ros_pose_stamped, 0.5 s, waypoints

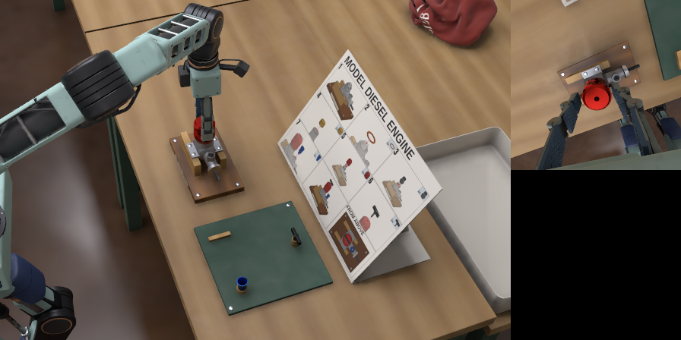R 523 238 141, 1 0 -100, 4 -100 0, 58. Base. Camera 366 -933 1382, 15 63 -76, 98 -18 5
pose: {position: {x: 0.5233, y: 0.2382, z: 0.1414}, orientation: {x: 1.000, y: 0.022, z: 0.004, w: 0.001}}
gripper: {position: 0.0583}
base: {forward: 0.0000, left: 0.0000, turn_left: 0.000}

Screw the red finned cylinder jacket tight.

pose: {position: {x: 0.5237, y: 0.2381, z: 0.1406}, orientation: {x: 0.856, y: 0.517, z: 0.002, w: 0.003}}
